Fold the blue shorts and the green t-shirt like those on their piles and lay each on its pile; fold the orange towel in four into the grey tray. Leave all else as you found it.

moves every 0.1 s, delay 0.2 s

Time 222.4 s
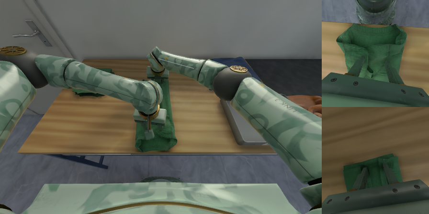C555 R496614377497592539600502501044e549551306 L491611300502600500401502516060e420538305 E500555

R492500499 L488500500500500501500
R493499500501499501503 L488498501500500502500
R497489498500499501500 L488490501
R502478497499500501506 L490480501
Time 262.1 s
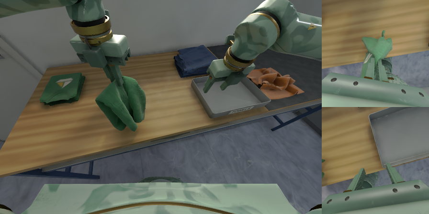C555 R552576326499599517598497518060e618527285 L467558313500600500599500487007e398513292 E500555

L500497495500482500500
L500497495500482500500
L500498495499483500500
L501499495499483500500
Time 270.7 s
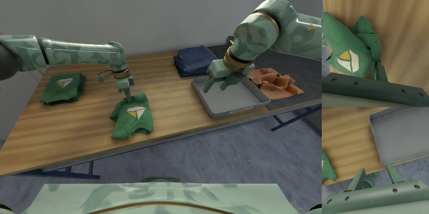C555 R552576326500599517598497518060e618527285 L459610338506597476476525594006e410529302 E500555

L499503503
L500500500501500500500
L500500500
hold
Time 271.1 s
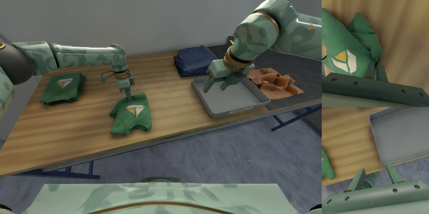C555 R552576326500599517598497518060e618527285 L458614342507596474477527593006e413534303 E500555

hold
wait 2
L499500503500500500508
L499500506500500500523
L499500507
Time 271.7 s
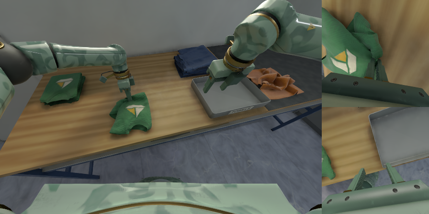C555 R552576326499599517598497518060e618527285 L458614342506597475477526594006e413534303 E500555

L498499507500500500515e506498502
L498499507
L498497508501499500503
L498488508503500501500
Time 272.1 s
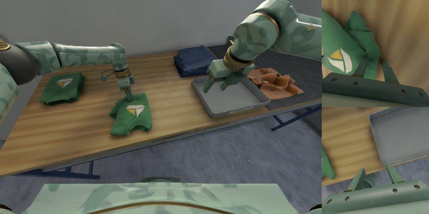C555 R552576326499599517598497518060e618527285 L458614345506596474477526594044e415534304 E500555

L498477508505500501500
R500499499 L498472507506500501500
L496472505506500502500
L485474492505500502500
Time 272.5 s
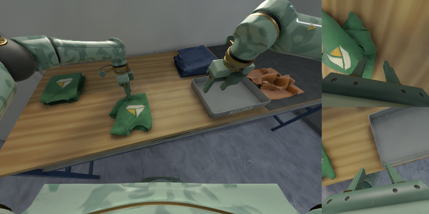C555 R552576326499599517598497518060e618527285 L457609348506597478476523594047e415531304 E500555

L474477478505500501503
L468479470506500501500
L468479468506500502500e460479471
L468479468505500502500
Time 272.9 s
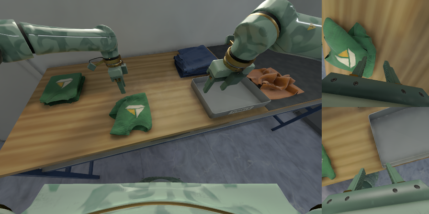C555 R552576326499599517598497518060e617527285 L451598345503599486476514596048e405522298 E500555

L468480469505500502500
L468480469505500501500
L470481470504500501500
L481488481502500501500
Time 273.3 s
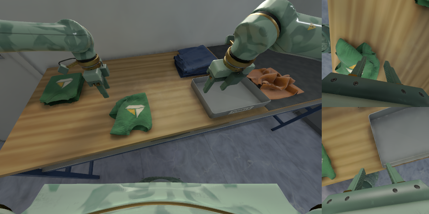C555 R552576326499599517598497518060e617527285 L437589332501600496475504597050e388515284 E500555

L493496493
hold
hold
B500500501
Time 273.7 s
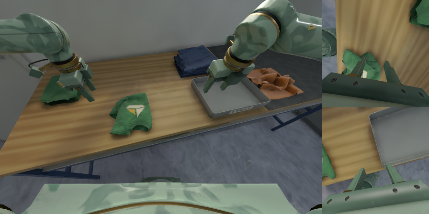C555 R552576326499599517598497518060e618527285 L430584324501600500475500597050e379515274 E500555

B503502508
B508505520
B514508534
L498501501500500500500 B518510545
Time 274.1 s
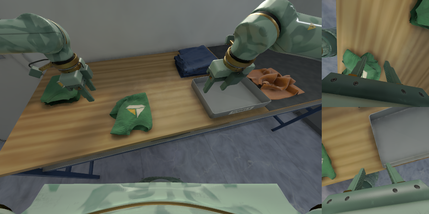C555 R552576326499598517598497518060e617527285 L429584324500600500475500597050e379515274 E500555

B520512550
B520512550
B518511545
B514508536
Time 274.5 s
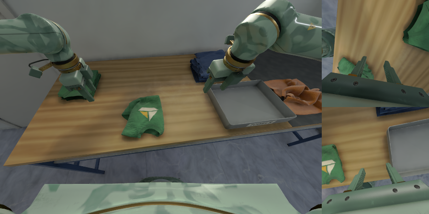C555 R552576326499599517598497518060e618527285 L429584324500600500475500597050e379514274 E500555

B509505522
hold
hold
hold
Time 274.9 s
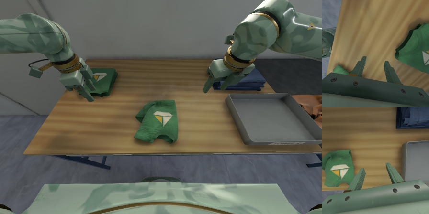C555 R552576326500599517598497518060e618526285 L430584324500600500475500597050e380514274 E500555

hold
hold
R495502494499507501500 L507501495500501500500
R490505488499515502500 L516502489501502499500
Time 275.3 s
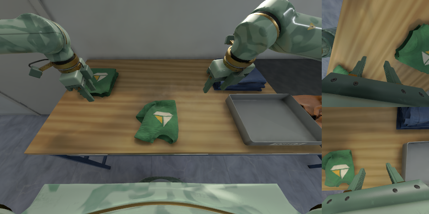C555 R552576326499599517598497518060e618527285 L429584324500600500475500597050e379514274 E500555

R488507487499518503500 L519503487501503499500
R487507487498518503500 L518504487501503499503
R488506487498518503500 L518504487501503499500
R488506486498518503500 L518504487501503499500
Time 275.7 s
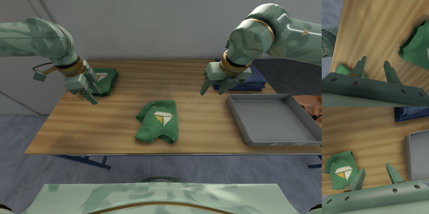C555 R548578322500599516600500501060e616528287 L435585321501600501478499598050e380514275 E500555

R487507486498517503500 L518503487501503499500
R487507487498517503500 L518503488501503499500
R487506487498518502500 L518504488500503499500
R488506487498518502500 L519504487500502499503
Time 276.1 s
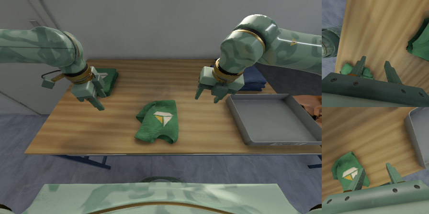C555 R543581317499599513597504475060e613532290 L442587316502600502482498598053e382514277 E500555

R488506487499518503500 L518503487501502499500
R488507487499518503500 L518503487501503499500
R487507487498518503500 L518504488501503499500
R487506487498517503500 L518504488501503499500
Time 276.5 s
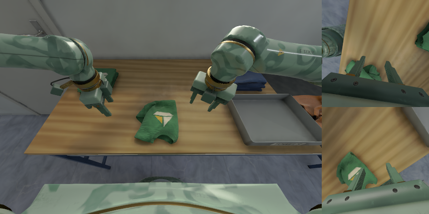C555 R538584311499599511586507450060e610536293 L450589311503600503486497599056e385513281 E500555

R487506487498517503500 L518503487501503499500
R487506487499518503500 L519503487500503499500
R488507487498518503500 L519504487500503499500
R488507487498518503500 L518504488501503499503
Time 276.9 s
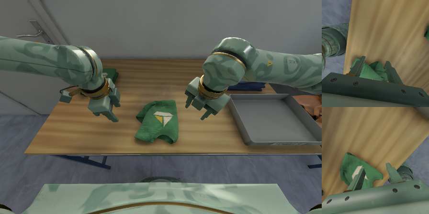C555 R532587306497600509570509429060e605541295 L458590306504600505490496599056e389513285 E500555

R487507487498517503500 L518503488501503499500
R487506487499517503500 L518503487501503499500
R487506487499518503500 L518504487501503499500
R487506487498518503500 L518504487501503499500
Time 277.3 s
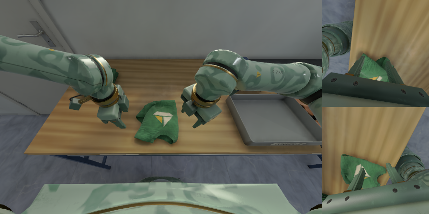C555 R527590300495600508549509413060e601546298 L466592301506600505494495600059e395512290 E500555

R487507487498518503500 L518503488501502499500
R487507487498518503500 L518503488501502499500
R488506487498518503500 L518503487500503499503
R488505488499516502500 L517503488500503499500
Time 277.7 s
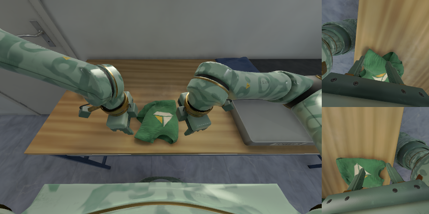C555 R521593295493599507523509403060e595553299 L474594296507600507498493600059e403512295 E500555

R493504492499510501500 L511502492500502499500
R497501497
hold
hold
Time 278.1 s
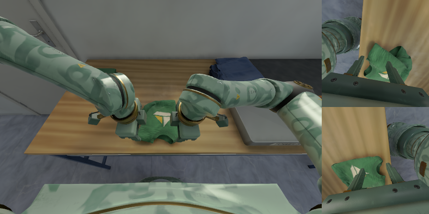C555 R517595290492599507501507400060e590558300 L481595291508599507502493600062e410512298 E500555

hold
hold
R499513497500500499500 L501513499500500501500
R498526495500500498500 L502526498500500503500
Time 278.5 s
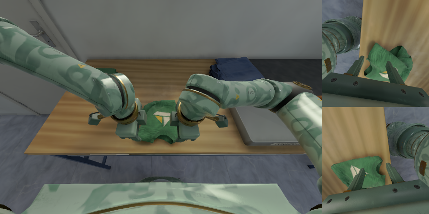C555 R516595290492599507501507400060e590558300 L481595291509599507502493600062e410512298 E500555

R498532495500500497500 L502532497500500504500
R498530495500500496500 L502530497501500503500
R498523496 L501523498501499502500
R499515498500500498500 L500515499500499502500
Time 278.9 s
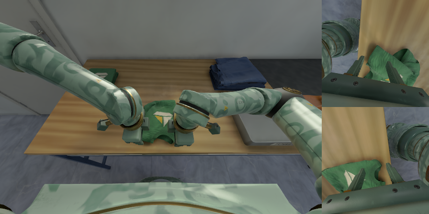C555 R516606288495600507501507400060e589563299 L481606290504600507502493600062e415517302 E500555

R500511500 L500511500
R500511500500500499500 L500511500500500501500
R500511499500500499500 L500511499500500502500
R500511499501500498500 L500511499
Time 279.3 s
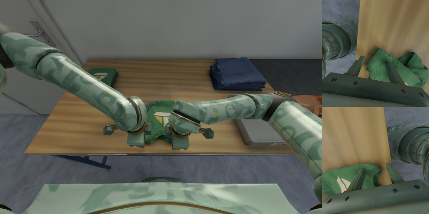C555 R515613288498600507501507400060e587566298 L481613290502600507502493600062e419523304 E500555

R500507500 L500507500
R500502500500500500500
hold
hold
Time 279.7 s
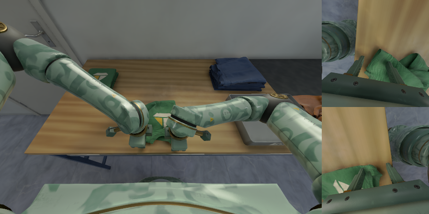C555 R515616288500600508501508400060e586568298 L482616290501600508502492600062e421526306 E500555

hold
R500501501500500500496 L499503500499500501493
R500501502500500500489 L499503501499500501486
R500501502 L499503501499500500500
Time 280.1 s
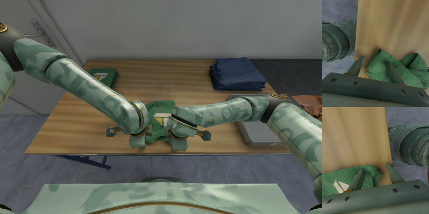C555 R515616288500600508501508400058e586568298 L482616290501600508502492600062e421526305 E500555

R500501502500500500493 L499503501499500500493
R500501503 L499503502
R500501502500500500490 L500504501500500501490
R500501503500500500490 L499504502500500501490
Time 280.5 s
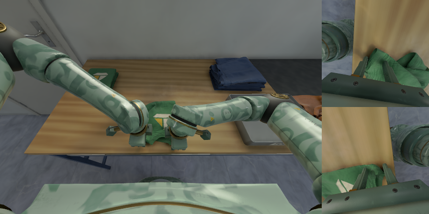C555 R515616289499600509501509400042e586568298 L482616292501600509503491600042e421525305 E500555

R500502502500500499494 L499504501499500500493
R500502503 L499504501499499500500
R500502502501500500493 L499504501499499500492
R501502503 L499504502500500501500
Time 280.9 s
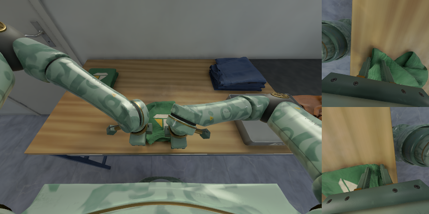C555 R515616290500600510502510400027e586567298 L482616293501599511502489599027e421525305 E500555

R501502502500500500492 L499504501500500501493
R501502502 L499505502
R501503502500500500494 L499505502499500500492
R501503503 L499505502500500500500
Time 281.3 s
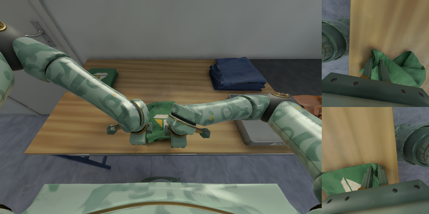C555 R515616292500599511502511401014e587567298 L482615294500599512502488599016e421525305 E500555

R500503503500500499495 L499505502500500501494
R500503502500501499495 L499505502499500501494
R501503501
R501503501500500500500
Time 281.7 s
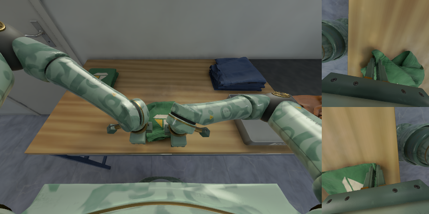C555 R515616293500599512502512401006e586567298 L482615295500599513503487599007e421525306 E500555

hold
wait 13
R501488505499500500500 L499490504
R502474509498500500500 L499475508498500500500
R502465511497500500490 L499467510497500500500
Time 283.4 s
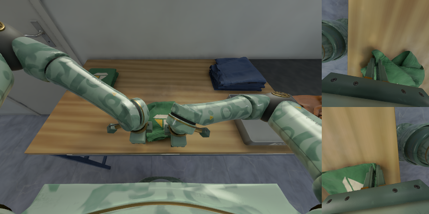C555 R515616293500599513501513401006e586567298 L482615295500599512503488599007e421525306 E500555

R501464510 L498465509
R500468513 L499467512
R500472515501500499500 L500471515501500500490
R500474517 L500474517
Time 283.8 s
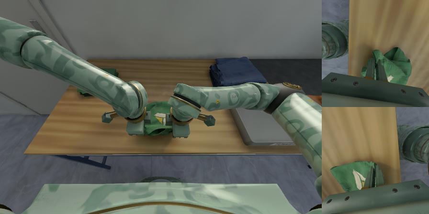C555 R516603297499600509501509400005e587558301 L481603298500600509502491600006e417515302 E500555

R500474517502500500500 L500474517502500500500
R500474517 L500474517
R500474517502500500500 L500474517502500500500
R500474517502500500500 L500473517502500500500
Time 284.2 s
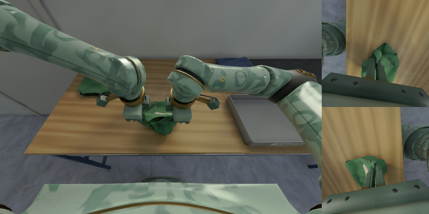C555 R515591304500599511501511401005e586550304 L481591305500599511502489599005e414508298 E500555

R500473518503500500500 L499474518502500500500
R500473522504500500500 L500474523503500500500
R500473527505500500500 L500473528505500501500
R500473530505500500500 L500473530506500500500
